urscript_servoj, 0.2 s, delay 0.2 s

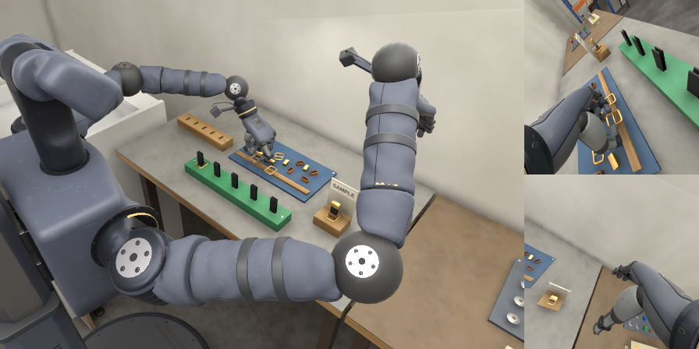R joints 118 54 -83 86 -95 89 -148, 580 -321 333, 0 0 -100, 100 0 0, 96, tips 15 -12 123, 21 106 124, 4 106 125, -13 107 122, -28 104 102. L joints 86 34 -91 79 114 -59 -47, 584 80 31, 0 0 -100, -10 99 0, 14, tips 18 -26 107, 17 -66 108, 6 -43 69, -10 -40 62, -21 -39 56. Torso joints 566. Base. Camera -74 -611 802, 53 54 -66, 73 -68 3
servoj([2.0606, 0.9484, -1.4468, 1.5071, -1.6610, 1.5619, -2.5881]) # right
rq_move(0) # right
set_thumb([0.015, -0.012, 0.123]) # right
set_index([0.021, 0.106, 0.124]) # right
set_middle([0.004, 0.106, 0.125]) # right
set_ring([-0.013, 0.107, 0.122]) # right
set_little([-0.028, 0.104, 0.102]) # right
servoj([1.5046, 0.5857, -1.5886, 1.3739, 1.9826, -1.0265, -0.8222]) # left
rq_move(218) # left
set_thumb([0.018, -0.026, 0.107]) # left
set_index([0.017, -0.066, 0.108]) # left
set_middle([0.006, -0.043, 0.069]) # left
set_ring([-0.010, -0.040, 0.062]) # left
set_little([-0.021, -0.039, 0.056]) # left
set_torso([0.566])
set_base([0.000, 0.000, 0.0000])

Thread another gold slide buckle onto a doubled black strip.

servoj([2.0699, 0.9380, -1.4444, 1.4899, -1.6576, 1.5719, -2.5952]) # right
servoj([1.6577, 0.7400, -1.6078, 1.6857, 1.9882, -1.0348, -0.6107]) # left
rq_move(255) # left
set_thumb([0.017, -0.029, 0.104]) # left
set_index([0.018, -0.059, 0.106]) # left
set_middle([0.006, -0.043, 0.065]) # left
set_ring([-0.010, -0.040, 0.058]) # left
set_little([-0.021, -0.039, 0.054]) # left
set_torso([0.560])
set_base([0.000, 0.000, -0.0001])
